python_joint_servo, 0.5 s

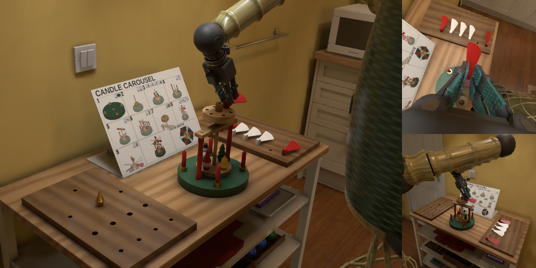R joints 115 53 48 120 86 94 -13, 593 -375 281, -15 -50 -86, -97 26 1, 13. Torso joints 826. Base. Camera 143 893 752, 36 -84 -41, -91 -41 6
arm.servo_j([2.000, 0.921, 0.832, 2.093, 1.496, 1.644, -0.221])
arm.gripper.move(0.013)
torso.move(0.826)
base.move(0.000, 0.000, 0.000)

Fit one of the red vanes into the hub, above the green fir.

arm.servo_j([2.001, 0.921, 0.832, 2.093, 1.497, 1.644, -0.222])
arm.gripper.move(0.028)
